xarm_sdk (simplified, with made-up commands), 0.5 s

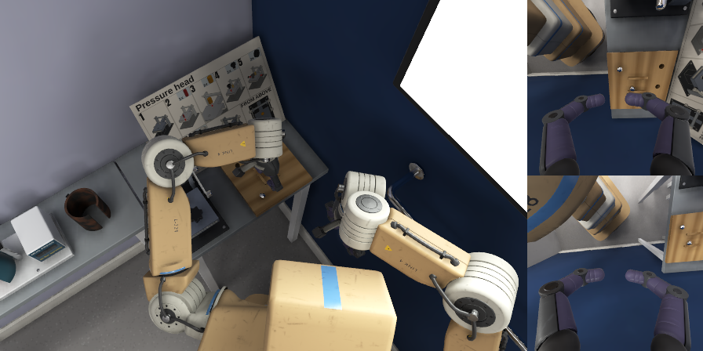R 281 1 1130, -4 0 -100, 71 71 -3, 28, tips 0 -23 130, 0 22 131. L 414 221 1007, 0 -1 -100, 59 81 -1, 27, tips 0 22 130, 0 -22 131. Base. Camera -39 74 2080, 39 13 -91, 31 -95 0
right.set_servo_cartesian([281.3, 0.5, 1130.3, -178.3, -1.6, 134.8])
right.set_gripper_position(186)
right.move_thumb(0.0, -22.5, 130.0)
right.move_index(0.0, 21.7, 130.6)
left.set_servo_cartesian([414.0, 221.2, 1007.1, -179.7, 0.3, 143.9])
left.set_gripper_position(180)
left.move_thumb(0.0, 21.6, 130.2)
left.move_index(0.0, -21.7, 131.0)
base.move(0.0, 0.0, 0.0)

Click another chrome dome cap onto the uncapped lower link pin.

right.set_servo_cartesian([282.0, 1.0, 1130.1, -178.2, -1.6, 134.8])
right.set_gripper_position(189)
right.move_thumb(0.0, -22.9, 129.9)
right.move_index(0.0, 22.1, 131.0)
left.set_servo_cartesian([490.9, 231.7, 916.5, -179.9, 0.5, 143.3])
left.set_gripper_position(178)
left.move_thumb(0.0, 21.1, 130.2)
left.move_index(0.0, -21.1, 130.9)
base.move(0.0, -0.2, 0.0)
